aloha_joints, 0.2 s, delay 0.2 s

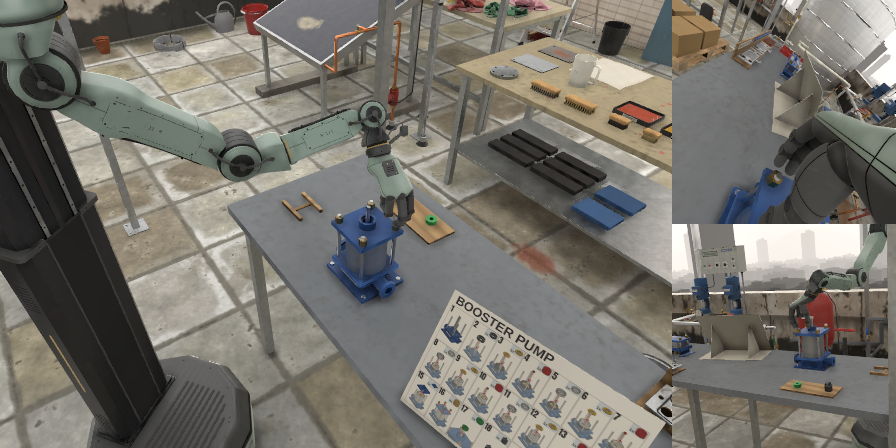R joints -41 46 56 -38 -98 81, 677 358 234, 1 0 -100, 68 -73 1, 56, tips 18 5 150, 31 80 150, 8 81 150, -13 49 80. Torso joints 822. Base. Camera 848 -628 1049, -24 72 -65, 95 32 0
[-0.713, 0.798, 0.977, -0.657, -1.704, 1.420, 0.49, 0.018, 0.005, 0.150, 0.031, 0.080, 0.150, 0.008, 0.081, 0.150, -0.013, 0.049, 0.080, 0.822, 0.000, 0.000, 0.000]

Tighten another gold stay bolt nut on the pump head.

[-0.707, 0.790, 0.937, -0.651, -1.662, 1.444, 0.26, 0.020, 0.031, 0.149, 0.031, 0.080, 0.150, 0.008, 0.081, 0.150, -0.013, 0.049, 0.080, 0.822, 0.001, 0.000, -0.004]
